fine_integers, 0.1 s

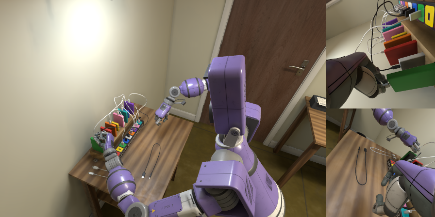R 461 -268 120, 2 3 -100, 34 94 4, 13, tips 18 27 106, 17 67 108, 6 44 74, -10 40 66. L 717 38 175, 98 -7 -16, 2 96 -27, 0, tips 12 -37 124, 24 -49 125, 5 -53 126, -10 -43 56. Base. Camera 175 589 1049, 24 -71 -66, -92 -38 8
46086,-26821,11955,5428,30809,533,1311,1755,2712,10614,1724,6692,10768,604,4354,7395,-981,4009,6583,71694,3753,17477,-1807,17320,-2549,0,1191,-3655,12383,2405,-4944,12545,538,-5291,12571,-980,-4320,5584,0,0,0

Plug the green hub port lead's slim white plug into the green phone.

46142,-26804,11944,5429,30813,529,1292,1769,2679,10582,1743,6629,10732,602,4368,7419,-981,4017,6535,71691,3833,16904,-1790,17436,-2501,0,2002,-7384,10478,1824,-3050,11588,484,-3448,11418,-979,-4328,5587,0,11,1
